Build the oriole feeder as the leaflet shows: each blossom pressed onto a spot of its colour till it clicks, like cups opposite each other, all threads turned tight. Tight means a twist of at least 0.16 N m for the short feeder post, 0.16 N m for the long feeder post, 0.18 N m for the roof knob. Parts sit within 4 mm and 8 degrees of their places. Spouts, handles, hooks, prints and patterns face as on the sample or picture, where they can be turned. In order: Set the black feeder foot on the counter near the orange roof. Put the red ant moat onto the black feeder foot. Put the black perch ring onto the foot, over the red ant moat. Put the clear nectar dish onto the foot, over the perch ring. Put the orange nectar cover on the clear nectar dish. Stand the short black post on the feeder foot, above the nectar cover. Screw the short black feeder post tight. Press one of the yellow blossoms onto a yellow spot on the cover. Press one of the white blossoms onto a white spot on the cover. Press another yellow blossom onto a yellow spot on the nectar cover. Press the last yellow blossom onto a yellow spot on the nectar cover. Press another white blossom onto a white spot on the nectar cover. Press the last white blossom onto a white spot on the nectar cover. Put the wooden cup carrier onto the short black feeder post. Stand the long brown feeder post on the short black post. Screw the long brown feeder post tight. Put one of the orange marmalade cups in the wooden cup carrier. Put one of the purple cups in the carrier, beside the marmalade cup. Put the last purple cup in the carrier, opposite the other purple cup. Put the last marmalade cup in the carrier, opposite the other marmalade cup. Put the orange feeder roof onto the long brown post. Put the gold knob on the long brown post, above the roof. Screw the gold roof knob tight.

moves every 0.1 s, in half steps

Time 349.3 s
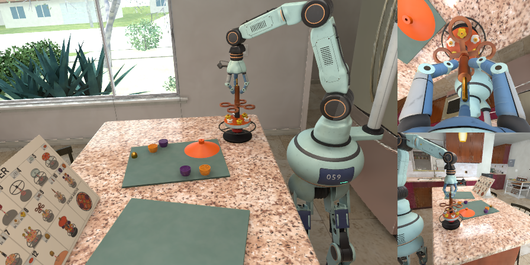C524 R540601593500600500589500546027t500479645i519508645m483514646e610515549

Rt500496501i502504501m496499501
hold
Ri501502501
hold
Rm499500500
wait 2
R500484500t500488501i510506500m489505500
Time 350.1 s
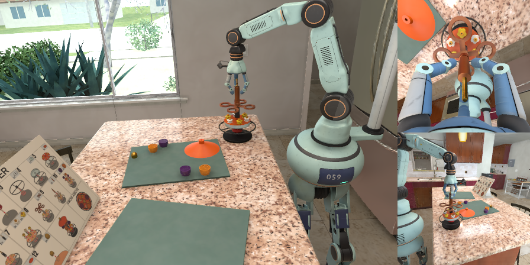C524 R540601593500600500589500546034t500475646i522513647m478513647e610515549

R500464500
R500438500t500490500
R500418500
R497404497m499501500
R495402491499498498500
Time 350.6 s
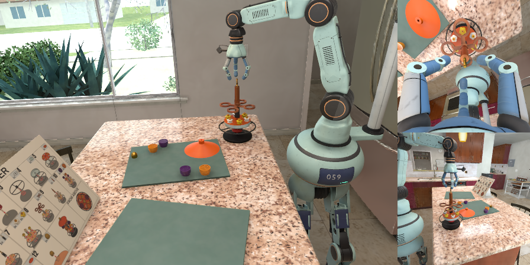C524 R540580593500600500589500546057t500463646i531518647m468518647e613514547

R487426477499494498500
R478456460500490500500
R469494442500484500500
R463528429498480501500
R458552425498480501500
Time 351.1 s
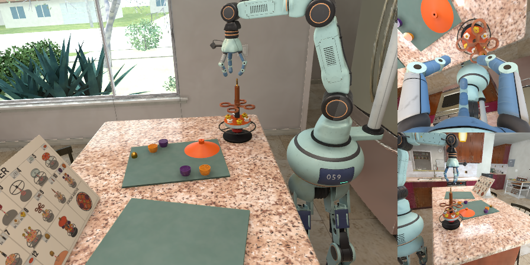C524 R532576579500600500582500558057t500463646i532518647m468518647e612514544

R458562427500480500500
R460566424500480500500
R460566424498480501500
R460566424498480501500
R460566424498480501500
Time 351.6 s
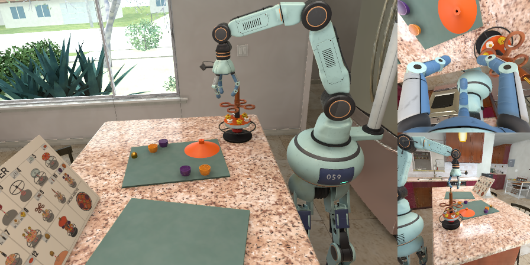C524 R521594558501600500569499572057t500463646i532518647m468518647e605517540

R460564424499480502500
R462564425499480502500
R462564425500480500500
R460564426500480500500
R460564426498480501500
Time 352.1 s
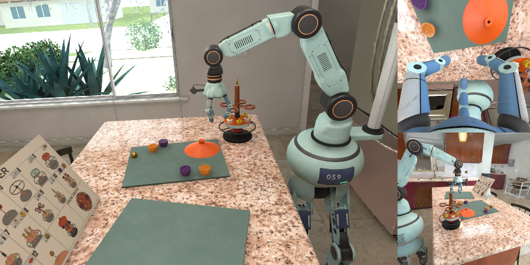C524 R511612537501600501554499584057t500463646i532518647m468518647e594522534

R460564426498480501500
R460562426499480502500
R460566426499480502500
R463564429499482502500
R464564433498482501500
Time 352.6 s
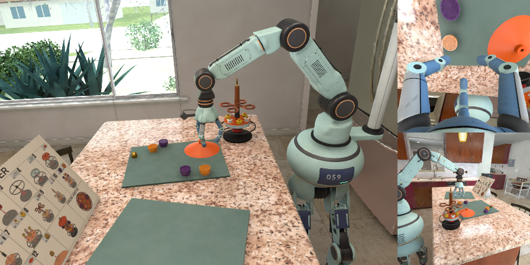C524 R500630518501600500538499593057t500463646i532518647m468518647e580532526

R469562440498484501500
R474560451500488500500
R485552471501492502500
R494538487
R499520498
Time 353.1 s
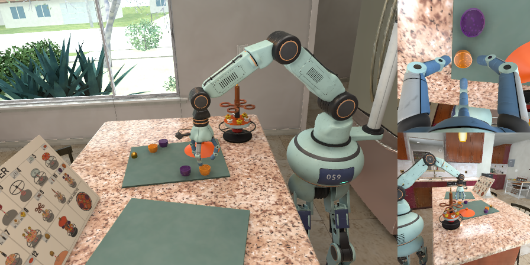C524 R495643508501600501530499595057t500463646i532518647m468518647e572541521

R500506500498500501500
hold
hold
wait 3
R502512499
R504524499
